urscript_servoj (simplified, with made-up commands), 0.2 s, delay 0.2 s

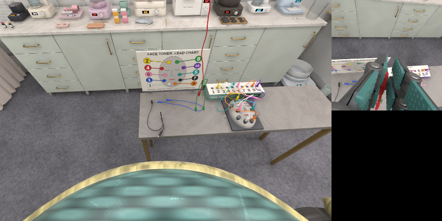R joints 141 39 70 108 92 84 80, 734 -147 699, 61 -17 -78, -27 -96 0, 11. Torso joints 790. Base. Camera 126 -1 810, 60 0 -80, 0 -100 0
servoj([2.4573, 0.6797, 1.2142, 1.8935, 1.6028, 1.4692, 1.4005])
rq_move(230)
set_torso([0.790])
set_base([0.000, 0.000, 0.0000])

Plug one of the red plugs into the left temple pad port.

servoj([2.4635, 0.6774, 1.2137, 1.8979, 1.5983, 1.4733, 1.4061])
rq_move(251)
set_base([-0.001, 0.000, -0.0007])
